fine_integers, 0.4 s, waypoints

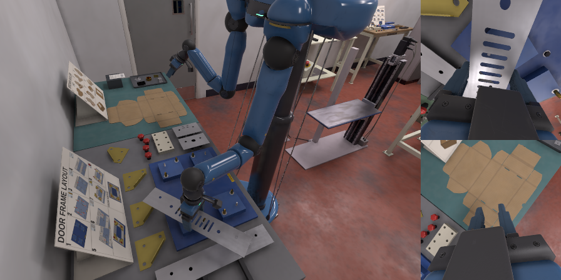R 393 -446 285, 48 -34 -81, -57 -82 1, 30. L 421 428 91, -1 0 -100, -68 -73 0, 80. Base. Camera 497 880 861, -21 -74 -64, -97 25 3
39332,-44600,28494,26897,-8444,8707,3041,42134,42754,9102,-29192,11538,101,7963,0,0,0

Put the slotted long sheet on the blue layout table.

39307,-44641,28480,26908,-8444,8713,3041,45943,31340,9207,-26146,17365,69,6966,1,10,-6
